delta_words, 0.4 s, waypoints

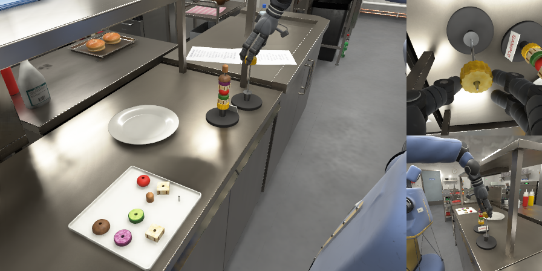R 195 466 1177, -35 93 12, -53 -9 -84, 40, tips 0 -29 180, 15 32 182, -15 36 178. Base. Camera 1552, 1 59 81, 100 -1 0

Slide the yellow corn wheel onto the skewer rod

R down 85 away 1 ccw 1 close 14t500503499i500495499m500501500 B500500500
